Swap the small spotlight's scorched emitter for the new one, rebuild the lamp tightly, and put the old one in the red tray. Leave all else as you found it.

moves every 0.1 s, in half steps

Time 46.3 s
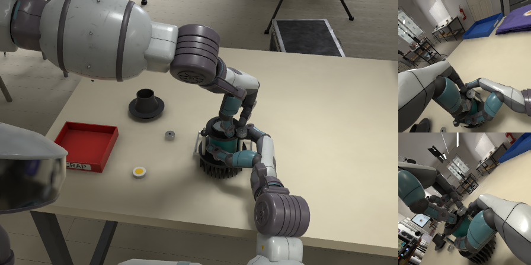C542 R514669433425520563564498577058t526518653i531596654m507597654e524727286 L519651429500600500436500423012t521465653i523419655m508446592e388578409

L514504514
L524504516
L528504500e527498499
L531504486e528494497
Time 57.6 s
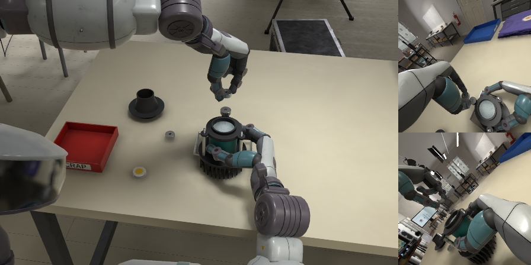C542 R514669433425520563564498577058t526518653i531595654m506596654e524728286 L514640448500600500425500433008t521462653i524422655m509445583e382579409

L463554602500540500500t501493498i501507498m500499498e472578517
L466574590500540500500t501492498i501508498m500499497e483588517
L470586580499540499500t501491498i501509498e489594514
L474594565500538497500t502491498m500500498e499592513
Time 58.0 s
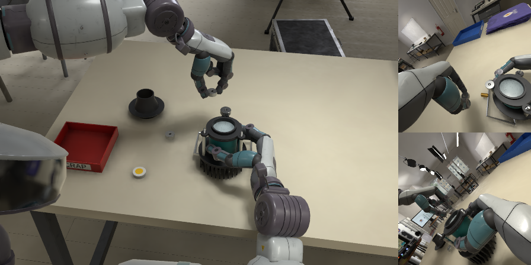C542 R514669433425520563564498577058t526518653i531595654m506596654e524728287 L506654466500600499410499457007t521462653i523423655m509444580e378595412

L481600549501536499500e507594510
L489596534501534499500e511584506
L494590523500530500500e517572503
L497574514500524500500e514554500
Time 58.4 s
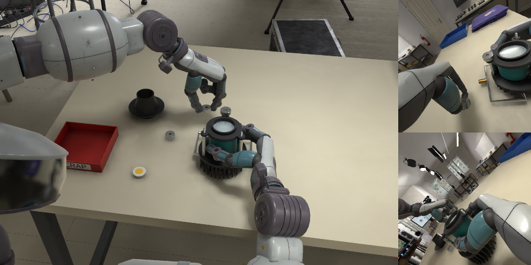C542 R514669433425520563564498577058t526518653i531595654m506596654e524727286 L504672472500600500402500478007t521462653i523423655m509444579e380612413

L501560507501518501500
L501544504501512501500t501496499i501504499
L503530503t499500500i500501500
L501518504t500501500i500499500
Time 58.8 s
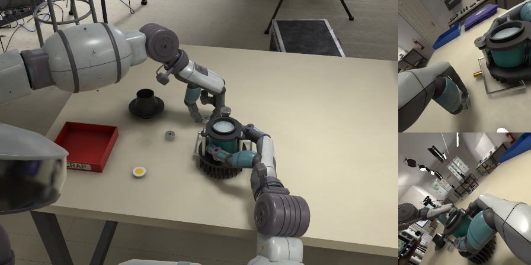C542 R514669433425520563564498577058t526518653i531595654m506596654e524728286 L504680472500600500401500485009t520463653i524423655m509444579e382619413

L501508504
Lt501500500i500498500
Lt501501500
Lt500505500i499494500m500500501
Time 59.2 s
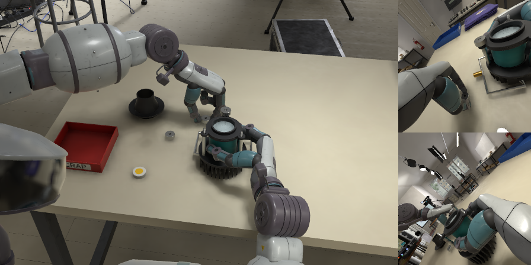C542 R514669433425520563564498577058t526518653i531595654m506596654e524727286 L504680472500600500401500485011t521464653i524422655m509444579e382620413

Lt500507500i498491500m500499504
Lt500505500i498490500m500500506
Lt501501500i499492500m500501510
L501502504i499495500
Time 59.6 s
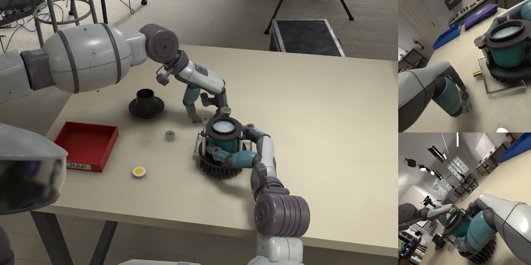C542 R514669433425520563564498577058t526518653i531595654m506596654e524728286 L504680472500600500401500485021t521470653i522412654m509445588e382620413

L501486504m500500503
L503466503500502500500i499500500m500500504
L503442500500512500500i501504500
L506430494500522500500e514470503
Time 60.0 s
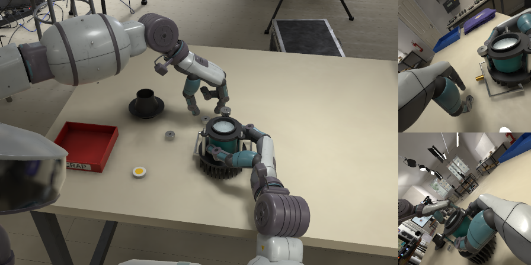C542 R514669433425520563564498577058t526518653i531595654m506596654e524728286 L504671471500600501400500490020t522469653i522412655m509445592e382617413

L510418484497532500500t500498500i500501500e521466502
L514414472497538500500t500494499i500503499m500500498e531466503
L521416459499540501500t500501500i499500500m500501500e535470502
L527424448499542501500t500498500i500503500e535470499
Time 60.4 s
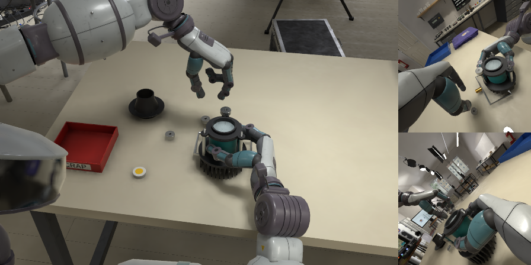C542 R514669433425520563564498577058t526518653i531595654m506596654e524727286 L507654464500600501401500516016t522467653i522414654m509446592e387611413

L530434439499542501500t501496499i501506499m500500497
L533442434497540500500t500502500i500500501m500499500
L533462434499536501500i500499501
L529480441499530501500e525492497
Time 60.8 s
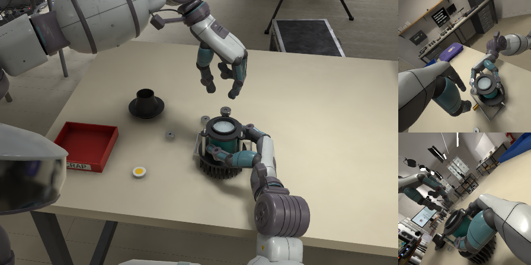C542 R514669433425520563564498577058t526518653i531595654m506596654e524728287 L513643451500600501409500542017t521468653i523415655m509445592e393607413

L521504459499524501500m500500501e520500497
L514518477497516500500
L507520490497508500500
hold
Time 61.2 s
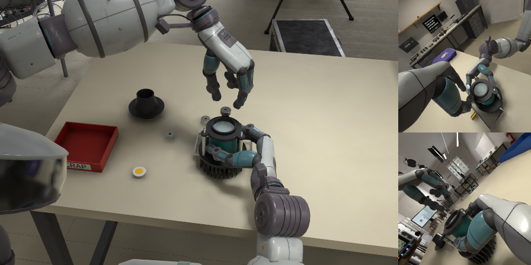C542 R514669433425520563564498577058t526518653i531595654m506596654e524728286 L515645445500600500414500550018t521469653i523415655m509445593e397608413

hold
hold
L503506506
L501520507
L500534506t500499500i500503499
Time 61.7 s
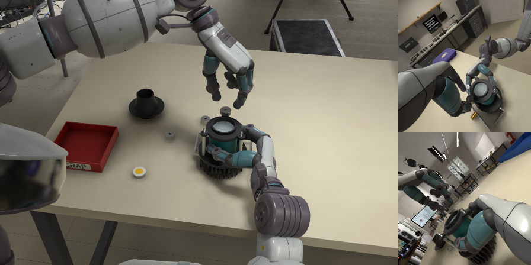C542 R514669433425520563564498577058t526518653i531595654m506596654e524727286 L515645445500600500413500550018t521469653i523415655m509445593e397608413

L499540504t500495500i500506500
L501532504t500492500
L501520504t500490500i501505500
Lt500497500i501506500
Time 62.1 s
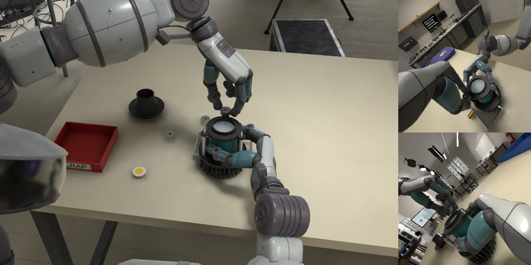C542 R514669433425520563564498577058t526518653i531595654m506596654e524727286 L515651446500600500413500550008t521462653i523421655m509445593e396612413

Lt500499499i500505499
Lt501491497i502512496m500500497
Lt502483494i503518493m500501496
L501504504500496500500t502480494i503519493m500500496
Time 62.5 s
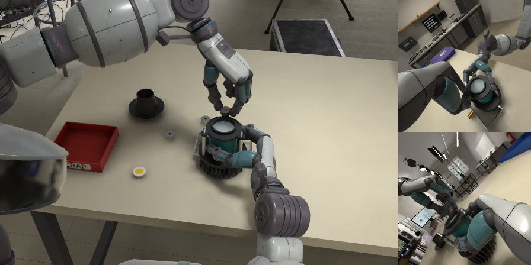C542 R514669433425520563564498577058t526518653i531595654m506596654e524727286 L515651446500600500413500550006t521461653i524424654m509446590e396612413

L501504504500472500500i503519493m500500496e467486501
L501504504500444500500m500500496
L499504504500428500500i503518494m500500496
L499504504499424499500m500500496e435450497
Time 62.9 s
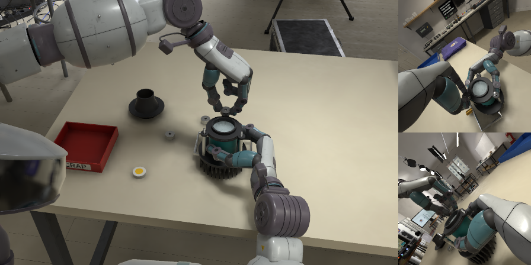C542 R514669433425520563564498577058t526518653i531595654m506596654e524727286 L515651446499600501402499521006t520461652i524424654m509446585e387608413

L501504504499424499500
L501504504500428500500t503484495i502515495m500500498
L501504504501452499500t502494499i501506499m500500501
L501502504501480499500t500501500i500500499m500500502
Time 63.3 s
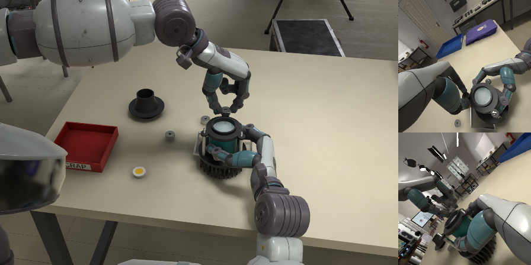C542 R514669433425520563564498577058t526518653i531595654m506596654e524727286 L515651446500600500403500475006t519461653i524424654m509445582e380596412

Li500499500
L501504504500504500500t501501500
L503502503500526500500i500499500e507534504
L503502503500552500500t501502500i500498500e520586509
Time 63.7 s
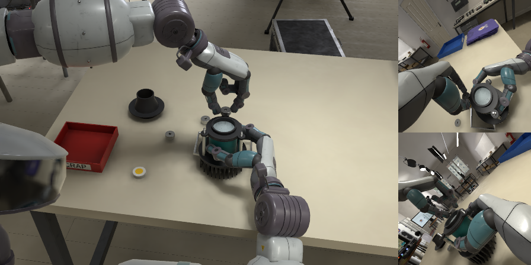C542 R514669433425520563564498577058t526518653i531595654m506596654e524727286 L515651445500600501402500479009t520463653i524422655m509445584e380598412

L500506506499568499500t500501500i500500499
L491508508497552500500
L483504511
L480504520i500501500
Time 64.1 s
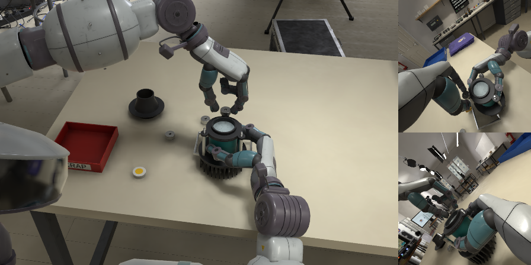C542 R514669433425520563564498577058t527518653i531595654m506596654e524728287 L514651446501600500401501513012t520464653i523418654m509445584e384611413

L487504535t500499500i500504500
L517506531i501508499
L551506512i501511499
L550504487i501506499
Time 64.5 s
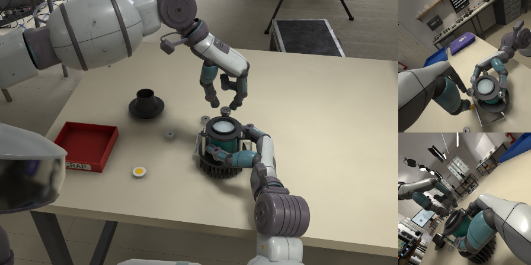C542 R514669433425521563564498577058t527518653i531595654m506596654e524728286 L516651450500600499401500513009t520464653i524422654m509445584e389612414

L519504473501500501500t501501500i500499500m500500503
L493504467i500496500e475492500
L493504462e475492500
L482502473t508496500i499498500m500500503e465496498
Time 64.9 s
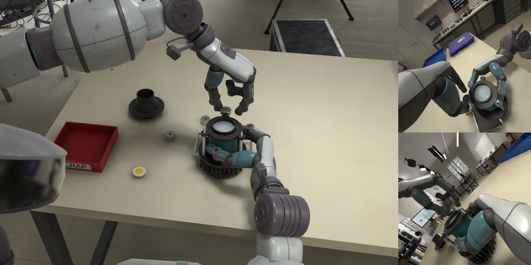C542 R514669433425521563564498577058t527518653i531595654m506596654e524728287 L517651444500600501401500513017t515470653i524421654m509445587e387611414

L462502490t509493499e456502498
L462504518t506492499e467504498
L483504534t500498500m500500502e497504500
L501506544t498501501i500501500e514504500
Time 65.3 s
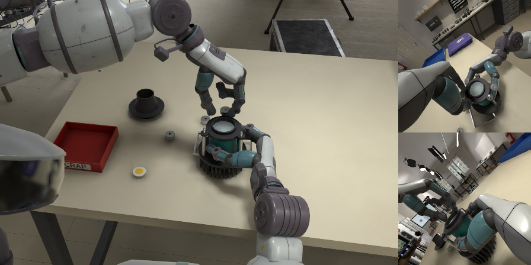C542 R514669433425520563564498577058t527518653i531596654m506596654e524727287 L512651444500600500401500513012t524463653i523415655m509446590e382611413

L501506550i500505500e514502500
L520506534i500507499e533500502
L551504512i501508499e551496500
L551502486i500503499
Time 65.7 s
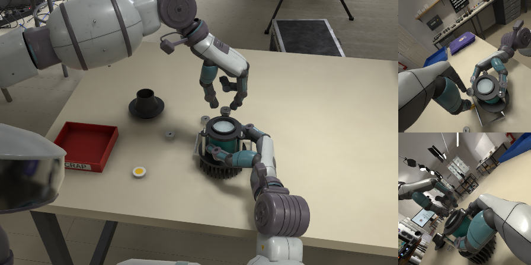C542 R514669433425521563564498577058t527518653i531595654m506596654e524728287 L516651450500600500401500513012t522465654i523420655m509446591e389611414

L519504473i500499500m499500501
L493502467
L493504462t505497499i500498500m500500501
L483504472t507495499
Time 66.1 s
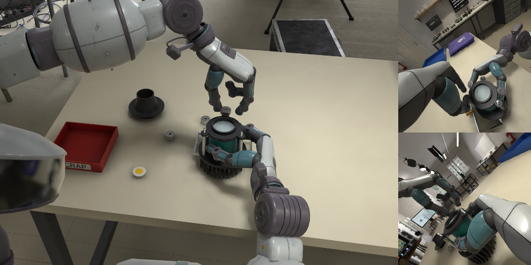C542 R514669433425521563564498577058t527518653i531595654m506596654e524728287 L517651444500600501401500513018t517471654i523420655m508446592e387611414

L460504491t507492499e449500497
L460502517t504492499e465498498
L483502534t500498500e497500500
L503506542t499501500e518504501
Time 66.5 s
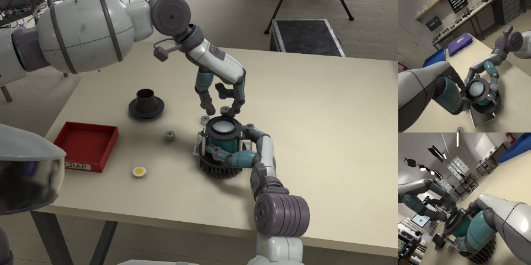C542 R514669433425521563564498577058t527518653i531596654m506596654e524728287 L512651444500600500401500513012t523463653i524414655m509446592e382611413

L501506550t498502500i499505499e518502501
L520504534i500507499e531502500
L551502512i500508499e554496500
L551504486i500504500e540494500
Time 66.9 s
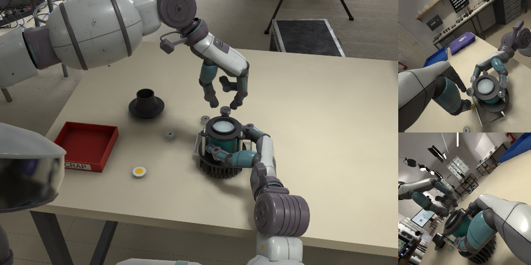C542 R514669433425521563564498577058t527518653i531595654m506596654e524727286 L516651450500600500401500513012t522465653i523420654m509446592e389611413

L520506472i500499500m500500501e500496500
L494502466t501499500e475498500
L493504462t505497500e475498500
L493504470t508495500
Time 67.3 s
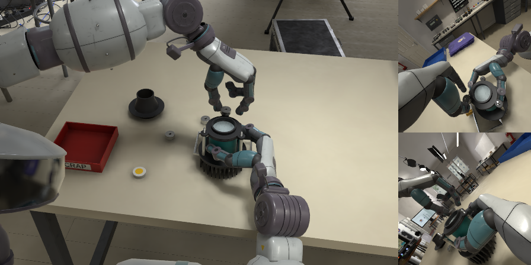C542 R514669433425521563564498577058t527518653i531595654m506596654e524728287 L517651444500600501401500513018t516471653i523419654m509446593e387610414

L484504487t508492500
L482502501t505492499
L489504506t502496499
Lt499500500
